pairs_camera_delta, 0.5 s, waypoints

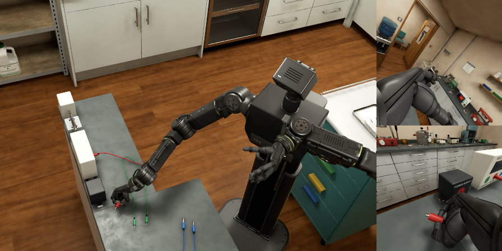R -307 353 1860, -22 95 21, -90 -28 35, 1, tips 14 28 90, 16 47 91, 5 37 56, -8 34 51, -18 34 45. L 183 109 1269, -99 15 1, -11 -75 65, 81, tips 13 10 103, 18 -89 104, 3 -90 105, -11 -90 102, -24 -88 86. Base. Camera 1670, 7 -66 -74

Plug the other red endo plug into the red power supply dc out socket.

R: position x=-6 y=-50 z=+16 rotation rx=-10.7 ry=+21.5 rz=+2.2 grip=-1 thumb thumb_x=+4 thumb_y=+23 thumb_z=-16 index index_x=+5 index_y=-22 index_z=-18 middle middle_x=+0 middle_y=+0 middle_z=-2 ring ring_x=+0 ring_y=+1 ring_z=-2 little little_x=+0 little_y=+1 little_z=-2 | L: position x=+0 y=+0 z=+0
